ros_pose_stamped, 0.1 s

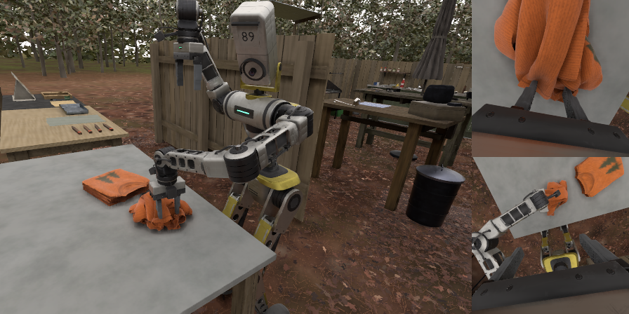R 341 -5 1266, 0 0 -100, 0 -100 0, 110. L 434 18 830, 0 0 -100, -100 4 0, 50. Base. Camera 733 772 1347, -57 -74 -35, -80 60 6
right_pose: {position: {x: 0.3415, y: -0.0053, z: 1.2659}, orientation: {x: -1.000, y: 0.000, z: 0.000, w: 0.000}}
right_gripper: {position: 0.1100}
left_pose: {position: {x: 0.4336, y: 0.0182, z: 0.8299}, orientation: {x: -0.692, y: 0.722, z: 0.001, w: 0.000}}
left_gripper: {position: 0.0503}
base: {forward: 0.0000, left: 0.0000, turn_left: 0.000}

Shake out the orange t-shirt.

left_gripper: {position: 0.0403}
base: {forward: -0.0001, left: 0.0000, turn_left: 0.000}
